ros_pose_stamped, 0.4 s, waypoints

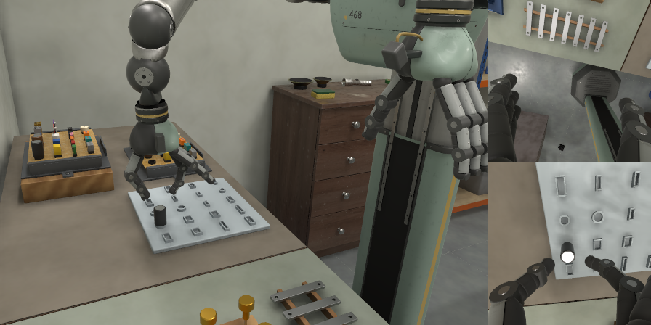R 592 -101 80, -4 0 -100, -99 15 4, 39, tips 0 -29 145, 23 102 129, 0 28 146, -23 103 129. L 399 314 272, 0 1 -100, 0 -100 -1, 126, tips 0 76 145, 23 -74 147, 0 -74 147, -23 -74 147. Base. Camera 860 598 433, -52 -77 -37, -84 55 3
right_pose: {position: {x: 0.5924, y: -0.1007, z: 0.0802}, orientation: {x: 0.651, y: -0.759, z: -0.013, w: 0.015}}
right_gripper: {position: 0.0387}
right_thumb: {thumb_x: 0.0000, thumb_y: -0.0288, thumb_z: 0.1447}
right_index: {index_x: 0.0230, index_y: 0.1022, index_z: 0.1290}
right_middle: {middle_x: 0.0000, middle_y: 0.0276, middle_z: 0.1462}
right_ring: {ring_x: -0.0230, ring_y: 0.1027, ring_z: 0.1288}
left_pose: {position: {x: 0.3993, y: 0.3138, z: 0.2722}, orientation: {x: -1.000, y: 0.000, z: 0.002, w: 0.004}}
left_gripper: {position: 0.1261}
left_thumb: {thumb_x: 0.0000, thumb_y: 0.0757, thumb_z: 0.1449}
left_index: {index_x: 0.0230, index_y: -0.0741, index_z: 0.1465}
left_middle: {middle_x: 0.0000, middle_y: -0.0741, middle_z: 0.1465}
left_ring: {ring_x: -0.0230, ring_y: -0.0741, ring_z: 0.1465}
base: {forward: 0.0000, left: 0.0000, turn_left: 0.000}

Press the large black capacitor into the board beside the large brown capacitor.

right_pose: {position: {x: 0.5956, y: -0.0917, z: 0.0631}, orientation: {x: 0.651, y: -0.759, z: -0.013, w: 0.013}}
right_gripper: {position: 0.0384}
right_thumb: {thumb_x: 0.0000, thumb_y: -0.0287, thumb_z: 0.1448}
right_index: {index_x: 0.0230, index_y: 0.1020, index_z: 0.1293}
right_middle: {middle_x: 0.0000, middle_y: 0.0274, middle_z: 0.1462}
right_ring: {ring_x: -0.0230, ring_y: 0.1031, ring_z: 0.1294}
left_pose: {position: {x: 0.3992, y: 0.3132, z: 0.2724}, orientation: {x: -1.000, y: 0.000, z: 0.002, w: 0.004}}
base: {forward: -0.0001, left: 0.0000, turn_left: 0.000}
